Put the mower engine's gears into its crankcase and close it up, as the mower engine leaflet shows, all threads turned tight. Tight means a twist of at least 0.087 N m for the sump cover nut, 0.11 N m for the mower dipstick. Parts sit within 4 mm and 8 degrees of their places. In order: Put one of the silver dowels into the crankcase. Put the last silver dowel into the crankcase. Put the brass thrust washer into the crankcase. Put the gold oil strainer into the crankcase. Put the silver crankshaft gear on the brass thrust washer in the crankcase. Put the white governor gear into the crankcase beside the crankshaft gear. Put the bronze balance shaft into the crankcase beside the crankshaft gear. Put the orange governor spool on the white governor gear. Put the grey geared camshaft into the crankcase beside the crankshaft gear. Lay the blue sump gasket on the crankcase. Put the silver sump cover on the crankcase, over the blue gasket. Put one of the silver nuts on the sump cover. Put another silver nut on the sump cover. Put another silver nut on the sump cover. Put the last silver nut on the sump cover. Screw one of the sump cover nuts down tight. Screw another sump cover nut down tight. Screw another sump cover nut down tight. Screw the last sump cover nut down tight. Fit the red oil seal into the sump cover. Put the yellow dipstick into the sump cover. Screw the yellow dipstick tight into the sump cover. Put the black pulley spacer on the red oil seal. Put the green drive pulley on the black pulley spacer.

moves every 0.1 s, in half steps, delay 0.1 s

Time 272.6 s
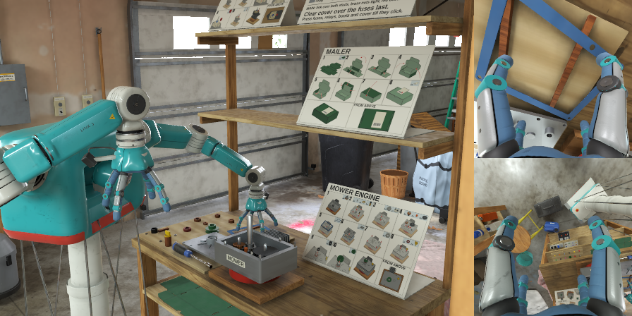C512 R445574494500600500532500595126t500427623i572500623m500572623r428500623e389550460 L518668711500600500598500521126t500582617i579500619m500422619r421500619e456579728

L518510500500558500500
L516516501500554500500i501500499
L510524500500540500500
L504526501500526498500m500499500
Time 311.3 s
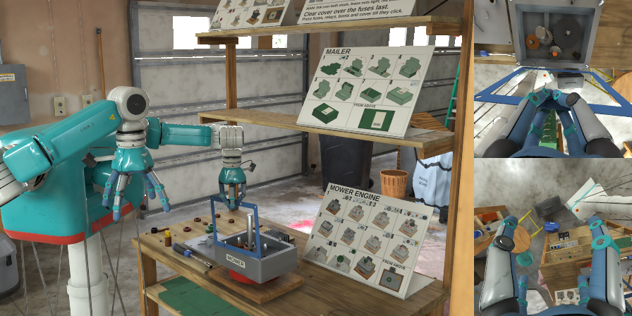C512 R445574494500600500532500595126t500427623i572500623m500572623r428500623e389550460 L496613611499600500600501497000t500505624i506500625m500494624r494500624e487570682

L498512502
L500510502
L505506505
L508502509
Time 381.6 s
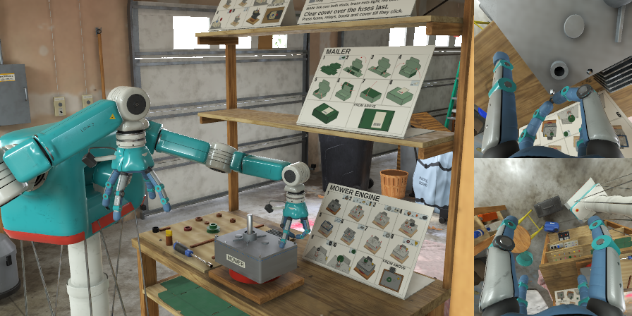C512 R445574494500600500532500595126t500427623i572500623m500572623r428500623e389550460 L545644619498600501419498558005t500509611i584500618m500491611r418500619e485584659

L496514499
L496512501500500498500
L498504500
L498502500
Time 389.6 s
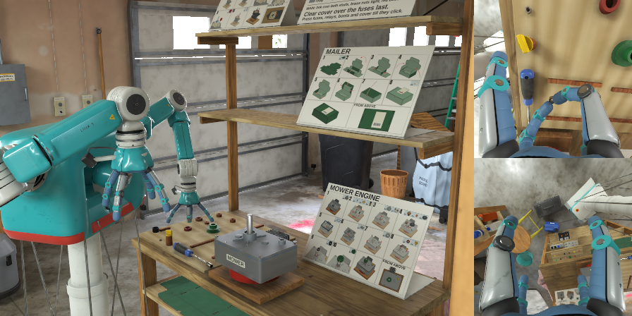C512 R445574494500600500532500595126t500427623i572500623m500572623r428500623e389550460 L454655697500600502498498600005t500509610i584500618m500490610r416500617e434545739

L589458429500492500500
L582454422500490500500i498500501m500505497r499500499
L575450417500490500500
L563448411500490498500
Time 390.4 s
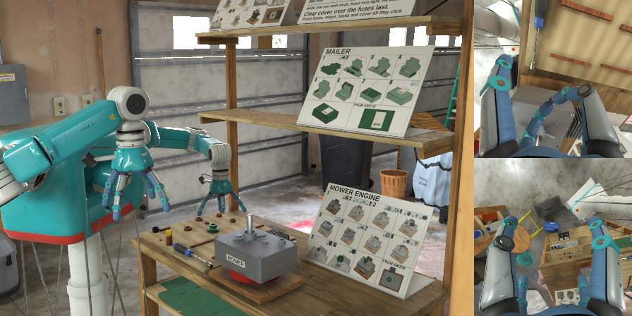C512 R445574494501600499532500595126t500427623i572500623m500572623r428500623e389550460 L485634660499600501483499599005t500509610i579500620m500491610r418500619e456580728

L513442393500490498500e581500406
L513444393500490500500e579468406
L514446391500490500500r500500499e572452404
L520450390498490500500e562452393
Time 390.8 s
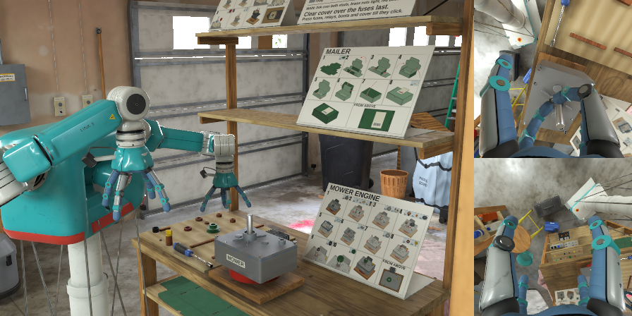C512 R445574494501600499532500595126t500427623i572500623m500572623r428500623e389550460 L490622636499600502476498597005t500509610i579500620m500491610r420500620e474581708

L530454390498490500500r500500499e550450396
L543462393498490498500e538460396
L557474398500490498500
L568494404500492498500
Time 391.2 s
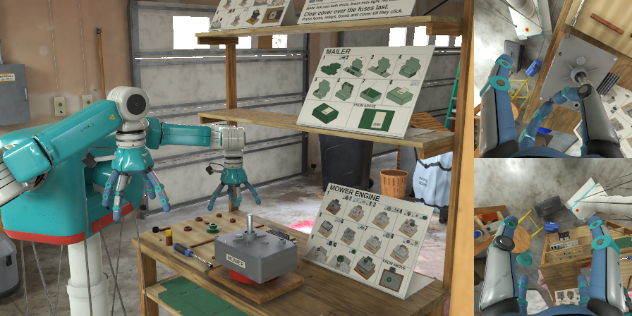C512 R445574494500600499532500595126t500427623i572500623m500572623r428500623e389550460 L498614612499600501468499595005t500509610i579500620m500491610r421500619e486570685

L572516414498492498500
L562552432498492498500
L544586454500494498500
L524602479500496498500
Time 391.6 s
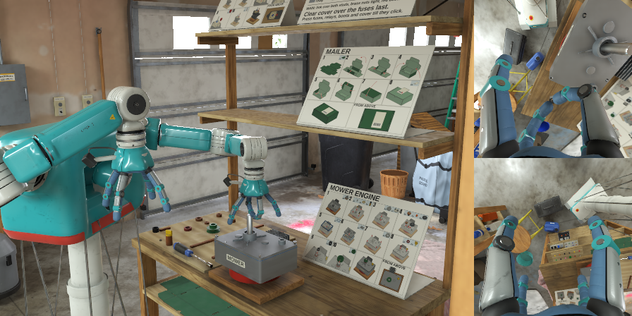C512 R446574494500600500532500595126t500427623i572500623m500572623r428500623e389550460 L513621595499600502462498593005t500509610i579500620m500491610r421500619e489571664

L507602494498496498500
L500582502
L498556502
L498528502
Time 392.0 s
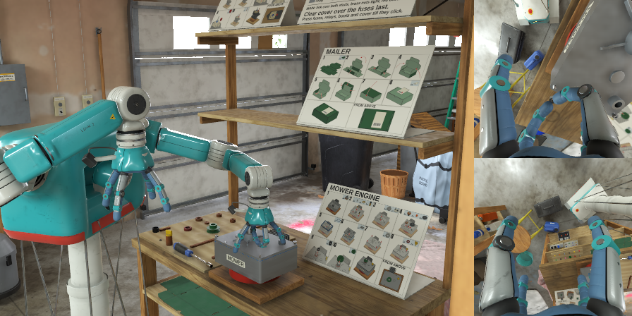C512 R446574494500600500532500595126t500427623i572500623m500572623r428500623e389550460 L515641593500600501460499592005t500509610i579500620m500491610r421500619e486582659

L496508503500498500500
hold
hold
L500504502
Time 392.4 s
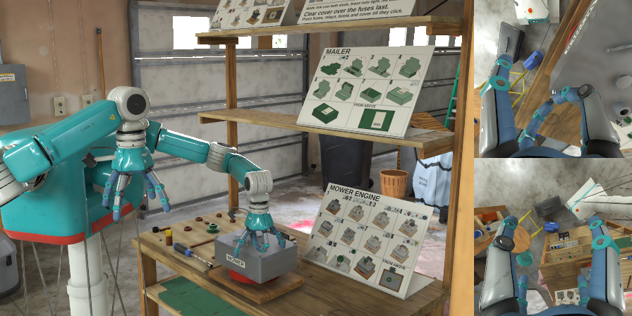C512 R445574494500600500532500595126t500427623i572500623m500572623r428500623e389550460 L515644594500600501459499591005t500509610i579500620m500491610r421500619e486584659

L503510504
L502510502498500500500
L500508502
L498506500
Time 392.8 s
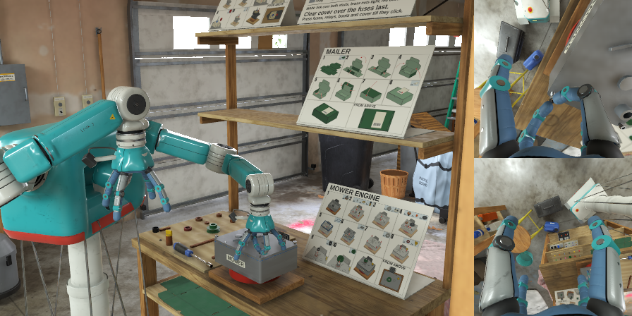C512 R446574494500600500532500595126t500427623i572500623m500572623r428500623e389550460 L516646594499600500459499591005t500509610i579500620m500491610r421500619e485585659

L498504500
L498504500
L498504500
L498502502
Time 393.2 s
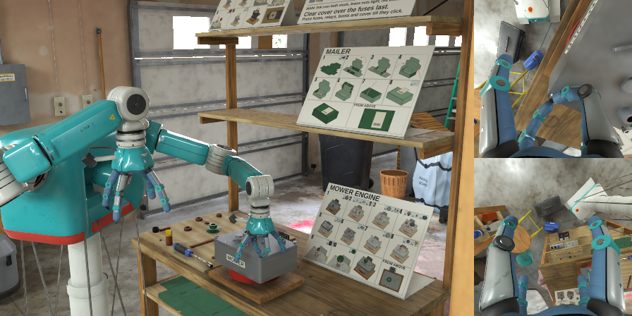C512 R445574494500600500532500595126t500427623i572500623m500572623r428500623e389550460 L516648594499600500459500591005t500509610i579500620m500491610r421500619e485586659

L498500500r500500501
hold
Lt500497499
hold
hold
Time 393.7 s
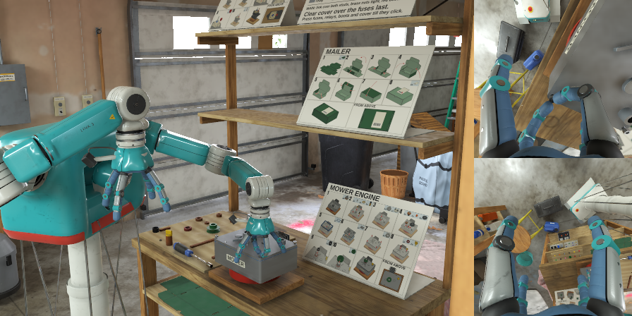C512 R445574494500600500532500595126t500427623i572500623m500572623r428500623e389550460 L516648594499600500459500591005t500510611i579500620m500491610r420500620e485586659

Lt500499499m500502499
Lt500500499m500501500
Lt500502500m500498500
Lt500503500m500497500
Lt500504500m500496500
L498498502t500503500i502500499r498500499
Li509500495m500497500r491500494
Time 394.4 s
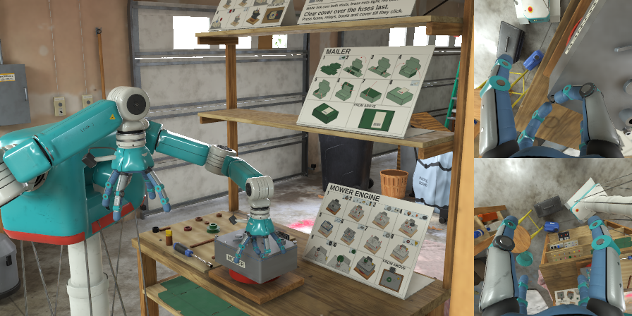C512 R445574494500600500532500595126t500427623i572500623m500572623r428500623e389550460 L516648594499600500459500591011t500513610i579500620m500488610r420500620e485586659

Lt500501501i513500492m500498501r489500493
L498478500500502500500i513500492r489500493
L498448500i510500493r490500493
L500418510500508500500i506500495
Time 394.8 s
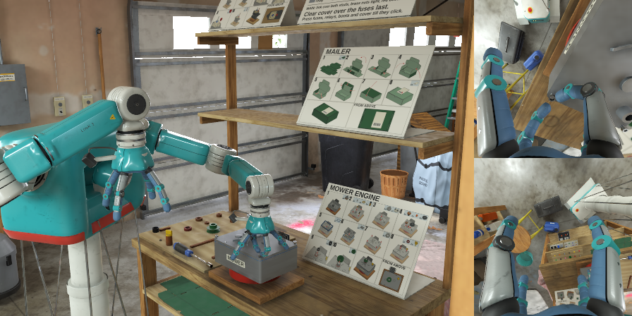C512 R446574494500600500532500595126t500427623i572500623m500572623r428500623e389550460 L516645594499600500460499592015t500514611i592500613m500486611r409500613e485585659

L505398525500520500500r496500496
L511404555500528500500i501500499
L518432588500532500500
L523464614502536500500i502500498
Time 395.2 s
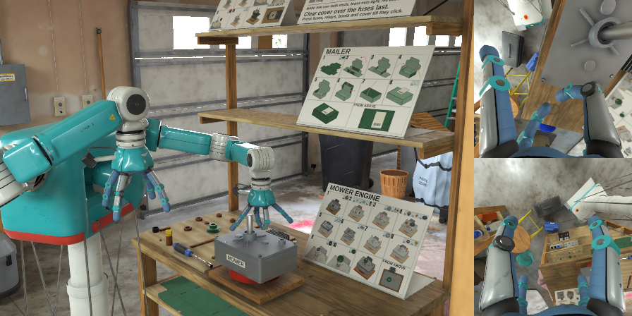C512 R445574494500600500532500595126t500427623i572500623m500572623r428500623e389550460 L518626603500600500475500597015t500514611i593500611m500486611r405500609e488576666

L523486622502540500500i503500497
L514500626500544500500i503500497
L499510625500546502500
L482518622500548502500
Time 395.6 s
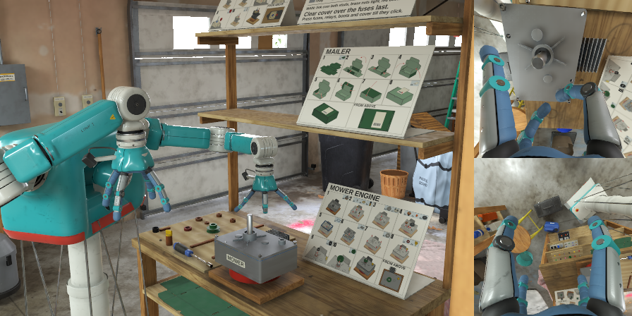C512 R446574494500600500532500595126t500427623i572500623m500572623r428500623e389550460 L521624630500600500506500600015t500514611i593500611m500486611r404500609e485573689

L465526617500550500500
L452532612502552500500
L442536606502552500500e438478594
L435538599500554500500
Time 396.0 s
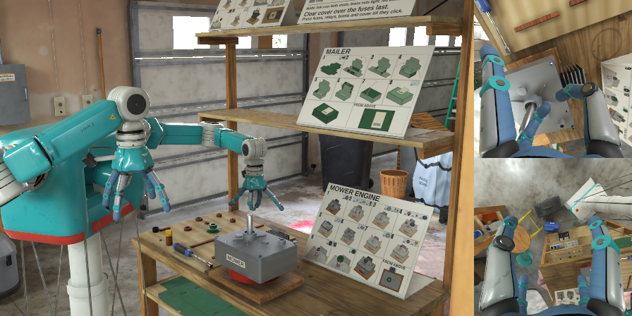C512 R445574494500600500532500595126t500427623i572500623m500572623r428500623e389550460 L512631655499600501543500590015t500514611i593500611m500486611r404500608e474572711

L427540593500554500500
L422542589500554500500
L420546588500556502500
L417546584500556502500
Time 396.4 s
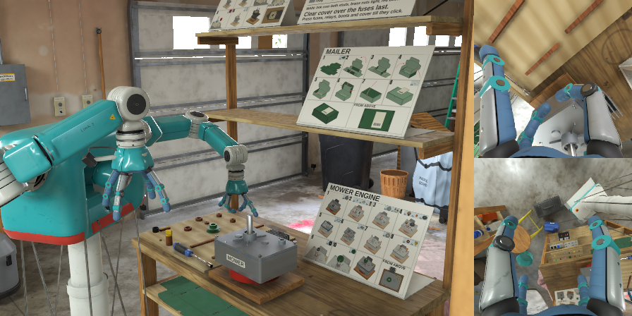C512 R445574494500600500532500595126t500427623i572500623m500572623r428500623e389550460 L496640675500600500576500565015t500514611i593500611m500486611r404500608e458565729

L417544580500554500500
L414544577500554500500
L411544575500552500500
L407544572500550500500
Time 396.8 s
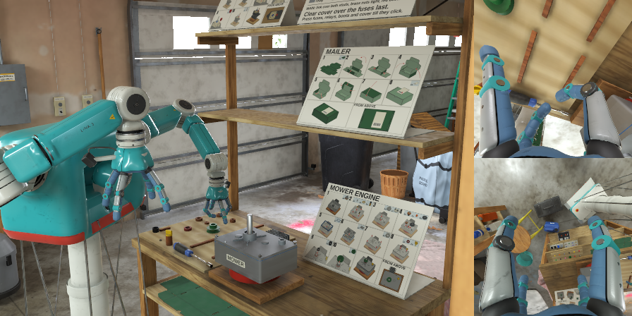C512 R445574494500600500532500595126t500427623i572500623m500572623r428500623e389550460 L477651692499600501596500529015t500514611i593500611m500486611r404500608e443554737

L404544569500548500500
L401544563500546500500
L399542555500544500500
L393540545500540500500
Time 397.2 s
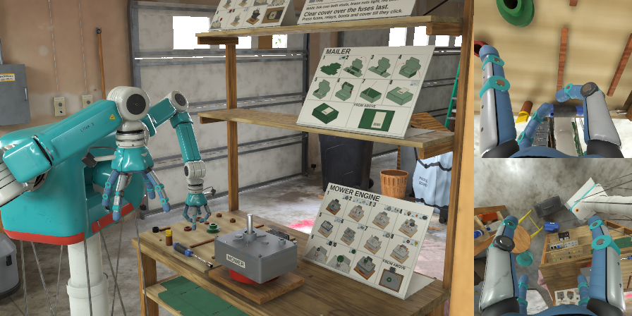C512 R445574494500600500532500595126t500427623i572500623m500572623r428500623e389550460 L455661706500600501600500492015t500514611i593500611m500486611r404500608e435546739

L384538534500538500500
L386534521500534500500
L391532516500528500500
L413532512500522500500
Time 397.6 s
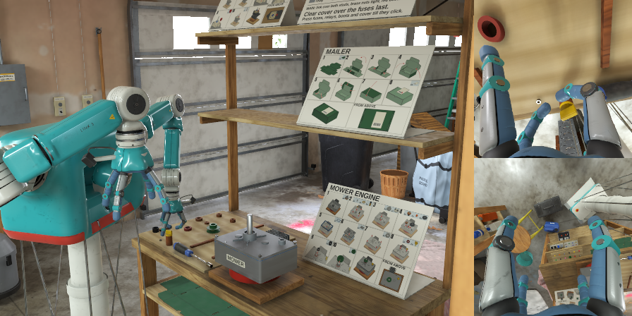C512 R445574494500600500532500595126t500427623i572500623m500572623r428500623e389550460 L430669713499600501594501466015t500514611i593500611m500486611r404500608e432548741

L446534507500514500500
L475528505502508500500
L490512502
hold
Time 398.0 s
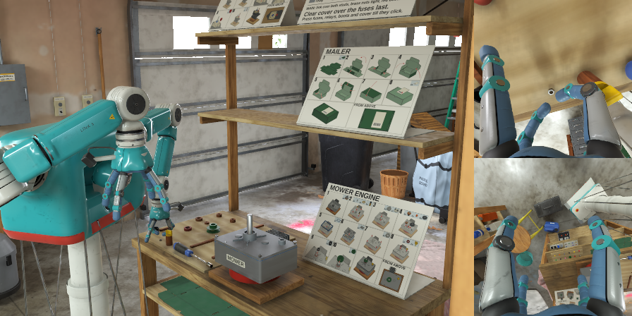C512 R445574494500600500532500595126t500427623i572500623m500572623r428500623e389550460 L419676714499600501590501457015t500514611i593500611m500486611r404500608e429556743

L500498500
hold
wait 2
L502498500
hold
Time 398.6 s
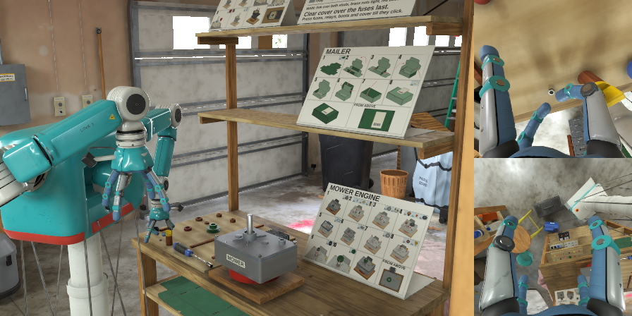C512 R445574494500600500532500595126t500427623i572500623m500572623r428500623e389550460 L420676714499600501590501457015t500514611i593500611m500486611r404500608e429557743

hold
L500498502
hold
L500496502500498500500t500502500m500497500
L500486508500494500500
L501480514498490500500t500502500
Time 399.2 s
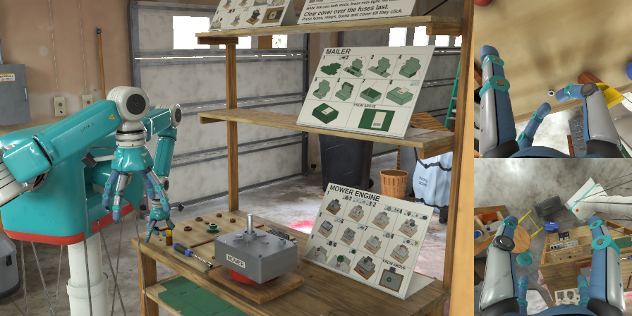C512 R445574494500600500532500595126t500427623i572500623m500572623r428500623e389550460 L420676714499600501590501457015t500515611i593500611m500486611r404500608e429556743

L500496510498490500500m500499500
L499514504500490500500
L498514500
hold
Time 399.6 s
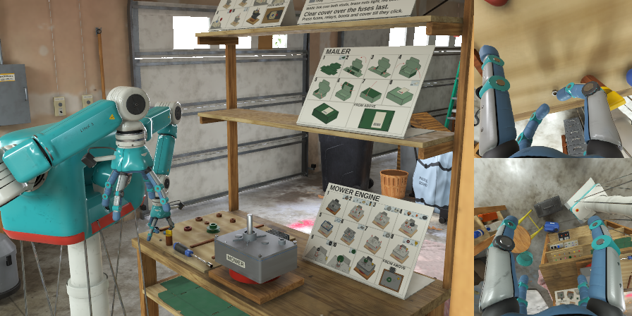C512 R445574494500600500532500595126t500427623i572500623m500572623r428500623e389550460 L420675716499600501593501464020t500516611i593500611m500483611r404500608e429555743

hold
L500498500
L500500500
L495512497500502500500
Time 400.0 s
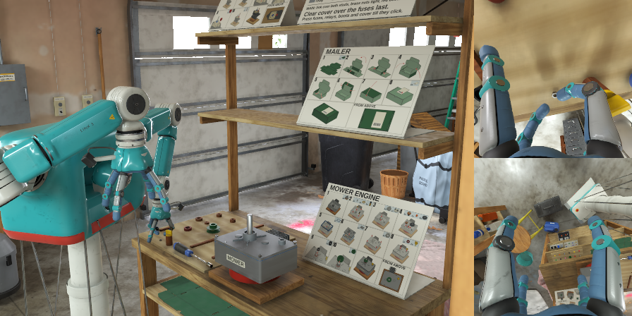C512 R445574494500600500532500595126t500427623i572500623m500572623r428500623e389550460 L420676716499600501594501465020t500516611i593500611m500483611r404500608e429556743

L490524492500504500500
L493530493500504500500
L495526497
L498514498
